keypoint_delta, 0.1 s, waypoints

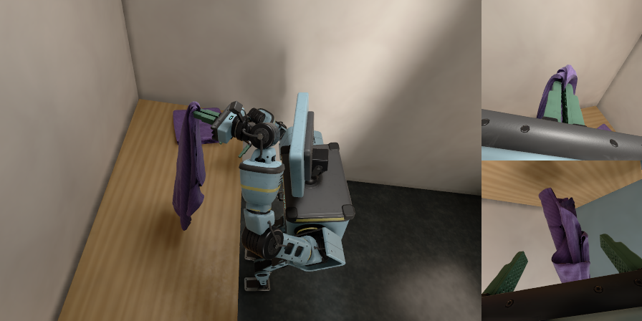R 119 1055 852, -55 41 -73, 80 0 -60, 110. L -30 583 589, -88 18 44, 45 0 89, 4. Base. Camera 1436, 13 80 59, 99 -16 0

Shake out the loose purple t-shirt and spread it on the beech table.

R500500500500501500500501499 L499501500498500496502500504 B500500500
